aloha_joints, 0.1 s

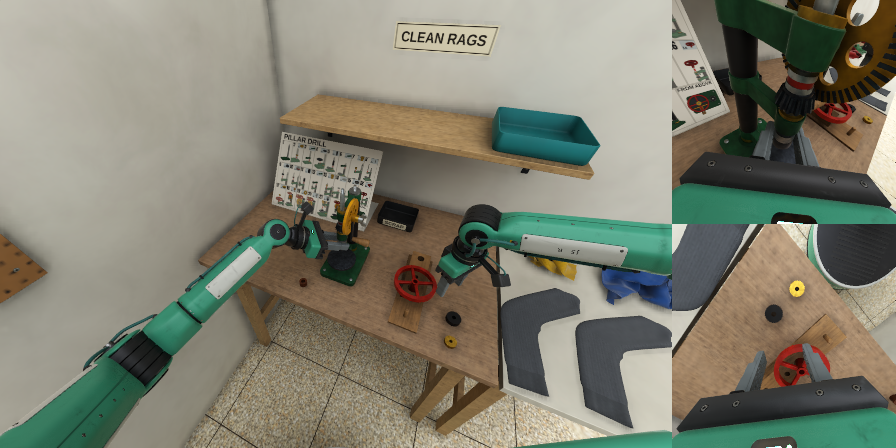R joints 89 64 -107 115 -99 73 -152, 498 -332 127, 0 0 -100, -43 90 0, 54. L joints 43 17 -49 79 87 -49 -51, 668 -73 134, 18 -89 -41, -98 -20 0, 27. Torso joints 674. Head -5 42. Camera 138 -9 692, 74 -6 -67, -9 -100 0
[0.750, 0.289, -0.857, 1.385, 1.525, -0.849, -0.896, 0.25, 1.546, 1.116, -1.870, 2.012, -1.729, 1.281, -2.661, 0.49, 0.674, -0.085, 0.734]

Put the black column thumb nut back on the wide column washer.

[0.749, 0.286, -0.859, 1.378, 1.526, -0.849, -0.901, 0.00, 1.478, 1.160, -1.922, 2.017, -1.812, 1.193, -2.672, 0.49, 0.677, -0.084, 0.734]
